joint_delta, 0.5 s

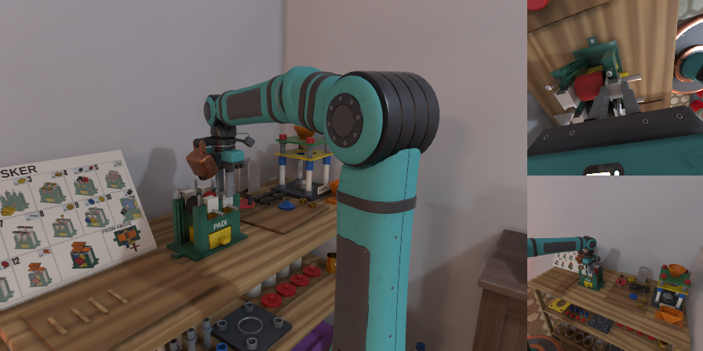R joints 18 -3 101 0 82 -112, 593 -178 160, 0 0 -100, -100 -6 0, 24. Base. Camera -149 453 464, 66 -70 -26, -73 -69 0

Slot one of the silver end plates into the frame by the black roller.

R500500490500511500515 B500500500
